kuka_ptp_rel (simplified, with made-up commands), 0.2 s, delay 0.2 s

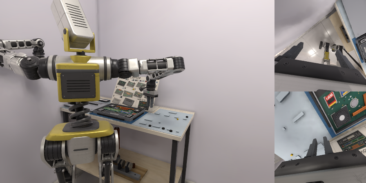R joints 57 102 -79 118 86 -68 -101, 278 -459 78, 0 0 -100, 88 47 0, 22. L joints 131 65 -112 114 -68 98 -133, 371 290 294, 0 0 -100, 0 -100 0, 110. Torso joints 367. Base. Camera -828 -76 427, 95 -24 -20, -24 -97 3

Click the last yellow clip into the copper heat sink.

R: PTP_REL {A1 -0.42, A2 4.64, A3 -3.65, A4 -5.47, A5 4.92, A6 3.47, A7 -11.73}
L: PTP_REL {A1 -0.05, A2 -0.01, A3 -0.03, A4 0.01, A5 -0.04, A6 -0.06, A7 0.00}
